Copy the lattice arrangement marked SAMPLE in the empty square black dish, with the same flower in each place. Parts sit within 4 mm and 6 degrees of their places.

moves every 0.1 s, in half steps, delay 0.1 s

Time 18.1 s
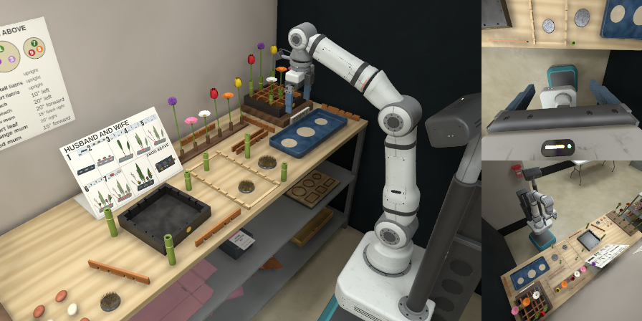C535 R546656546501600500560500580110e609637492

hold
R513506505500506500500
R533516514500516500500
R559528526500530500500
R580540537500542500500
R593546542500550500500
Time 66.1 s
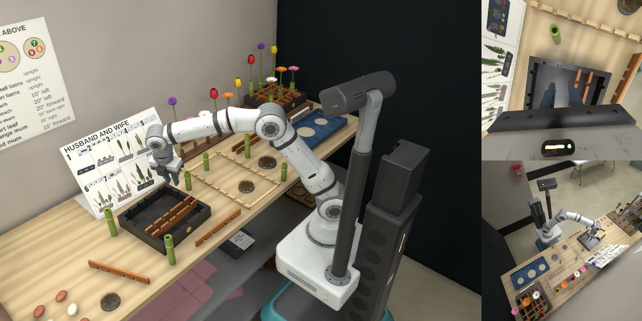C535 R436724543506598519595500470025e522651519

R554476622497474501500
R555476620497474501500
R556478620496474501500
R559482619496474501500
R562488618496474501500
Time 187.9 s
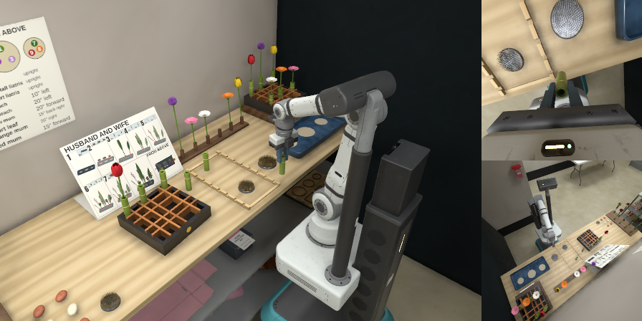C535 R535728570500600500582499557023e588637501

R388464457497472501500
R385468454497472501500
R384472451499472502500
R384474451499472502500
R385478448499472502500
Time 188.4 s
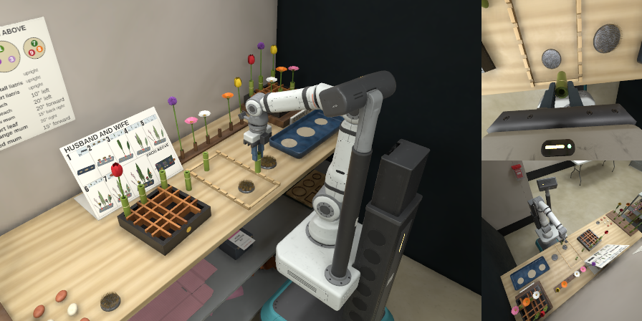C535 R504718557501600501565499576023e581635512

R384482445497472501500
R384488443497472501500
R385492441499472502500
R385494441499472502500
R388494440499474502500
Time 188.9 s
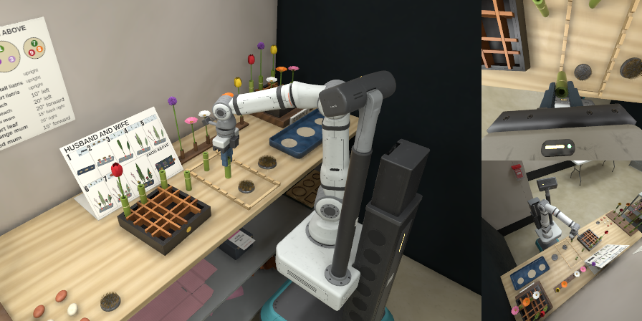C535 R475715543500600500544499590023e562636518

R388496440497474501500
R390500441499474502500
R404520448500476500500
R423540459500482500500
R455548477499490502500
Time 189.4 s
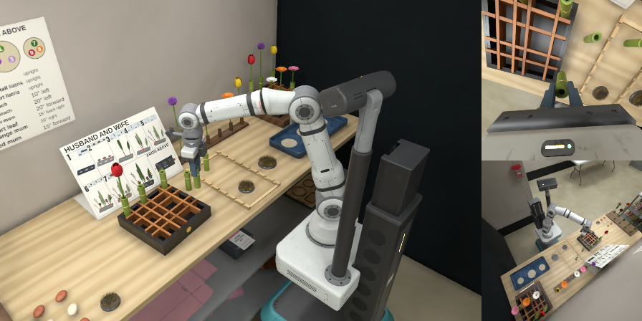C535 R451716530501600500526499597023e540642518

R481542493499496502500
R498524499
hold
hold
hold
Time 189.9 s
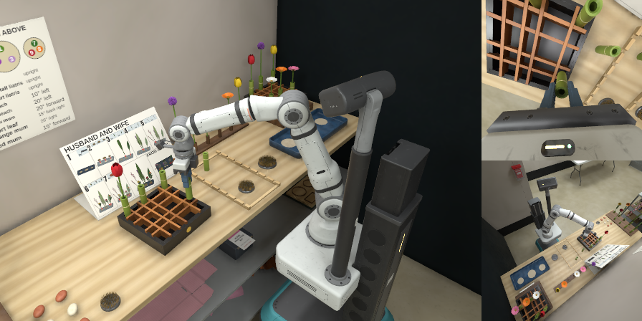C535 R447723528500600500523500597023e537643518

hold
hold
R500500500
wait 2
R498508499
R498514499
R498518499
R500516500
R500518500
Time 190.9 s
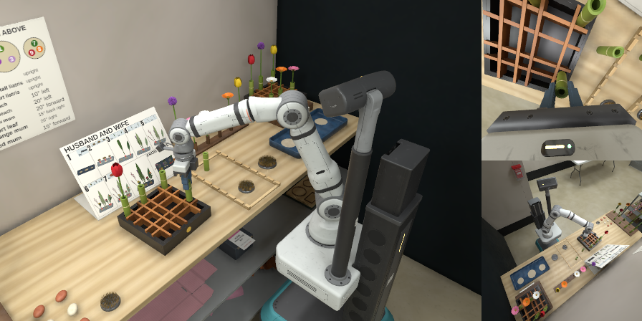C535 R447727528500600500523500597023e536644518

R500520500
R500518500
R501514498
R500508500
R500502500
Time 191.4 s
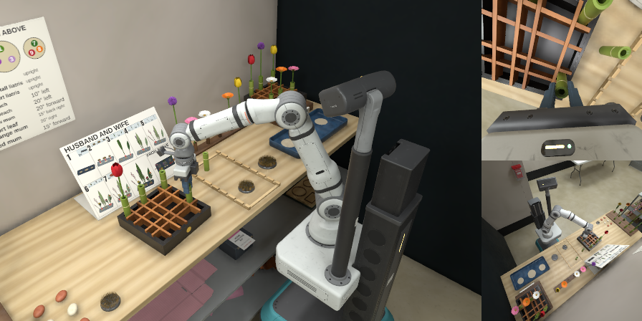C535 R447731528500600500523500597023e535644518

hold
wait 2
R500518500
R502536501
R502542501
R500530500
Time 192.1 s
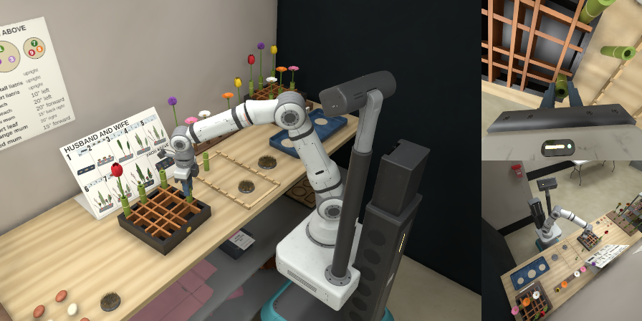C535 R447736528500600500523500597023e534645518

R501518498
R500510500500500500513
R500504500
hold
hold
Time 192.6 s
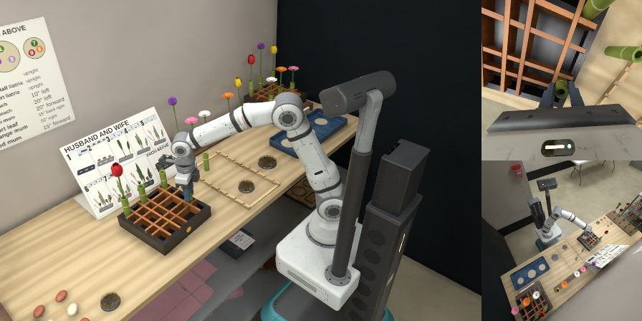C535 R447739528500600500523500597035e533645518

hold
hold
R500470500
R501442503500500500508
R500424513
R495428532
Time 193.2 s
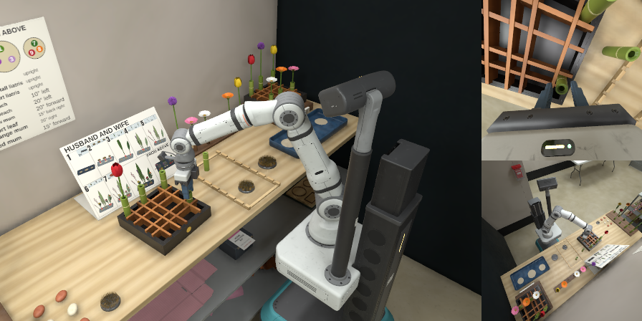C535 R447730529500600500523500597037e535644518

R489452572
R483480611
R480502631
R482510627
R488524591
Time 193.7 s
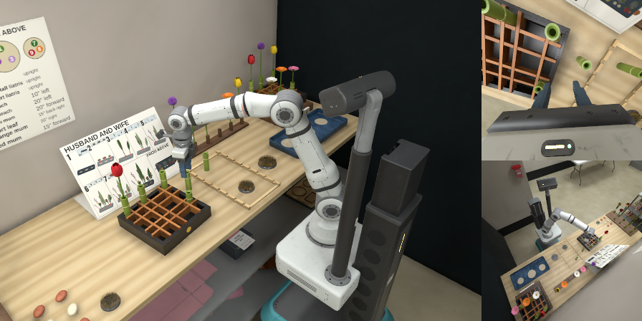C535 R443724551500600499523500597044e530648528

R492536552
R495528519
hold
hold
hold
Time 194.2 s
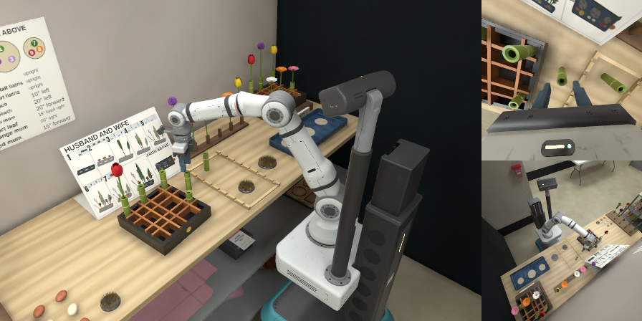C535 R442729561500600500523500597044e527650531

hold
hold
hold
R502516501
R502534501
R502546501
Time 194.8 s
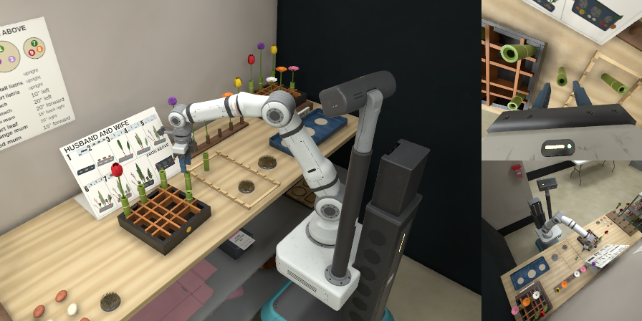C535 R442732561500600500523500597044e527650531

R502546501
R502538501
R500530500
R500518500
hold
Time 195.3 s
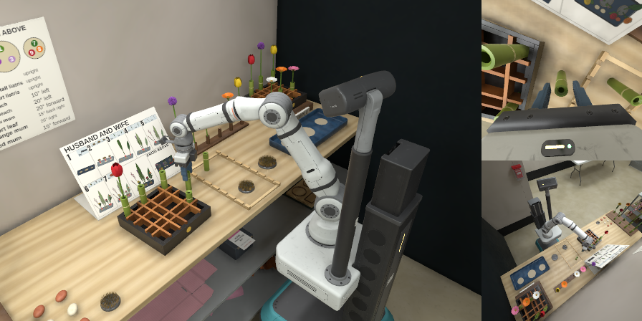C535 R442741562500600500523500597044e525652532

hold
R501498498500500500460
R501498498500500500460
R500500500500500500460
R500500500500500500465
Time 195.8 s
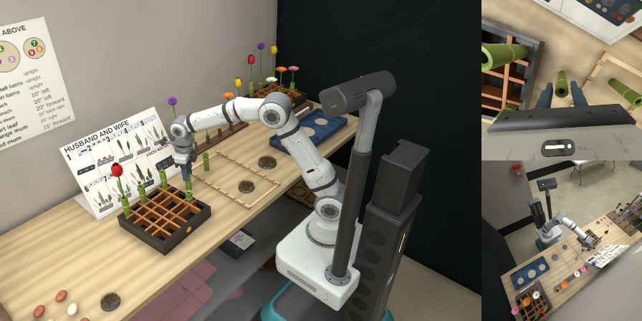C535 R442742561500600500523500597026e525652532

hold
hold
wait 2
R500476500
R499450497
R497432486500498500500
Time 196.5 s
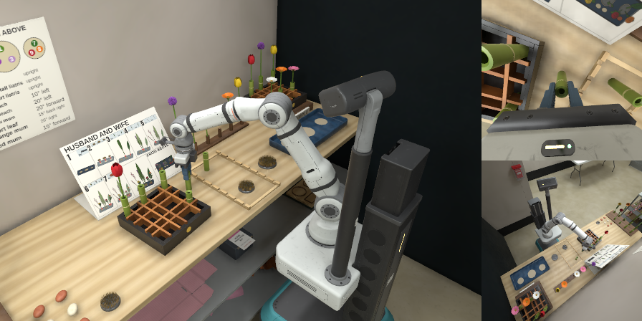C535 R442739561500600500523500597023e526651531

R491430465500496500500
R481436434500492500500
R473446405500490500500
R467456390500488500500
R467462386500488500500
